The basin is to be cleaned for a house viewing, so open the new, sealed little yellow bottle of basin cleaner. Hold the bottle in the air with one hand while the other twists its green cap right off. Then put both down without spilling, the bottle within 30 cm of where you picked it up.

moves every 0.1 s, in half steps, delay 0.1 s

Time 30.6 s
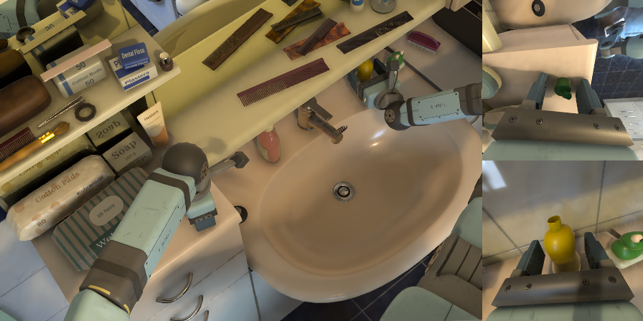C560 R558821498459508591591500541069e632741418 L461757368500600500537500407052e431694273

R535482422 L500434500
R536476418 L500428500
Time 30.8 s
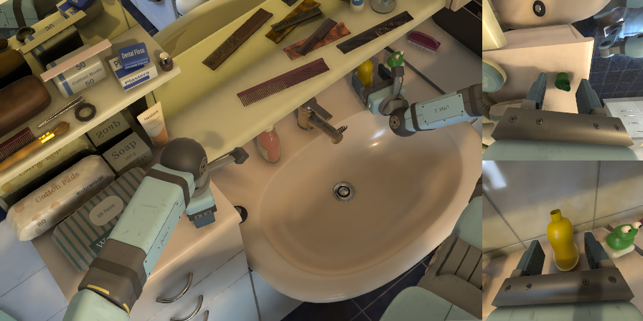C560 R561819490459509591591500541069e632733417 L461751368500600500537500407052e432692273

R532476428 L500438500
R524482449 L500456500
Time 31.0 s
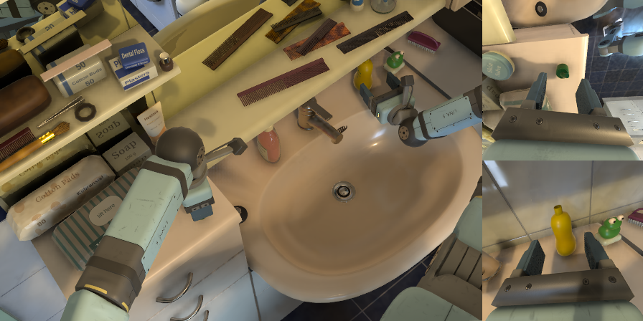C560 R565816481459509591591500541069e631726416 L461743368500600500537500407052e433689272

R514490471 L500476500
R506496489 L501492501
